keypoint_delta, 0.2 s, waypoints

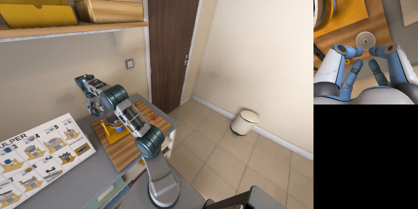R -425 565 551, 1 100 0, -90 1 43, 25, tips 0 -21 157, 23 0 158, 0 23 158, -23 0 158. Base. Camera 701, 0 66 75, 100 0 0

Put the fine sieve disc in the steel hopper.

R501527501496499502505499499t500501500i498500499m500498499r502500499 B500500500
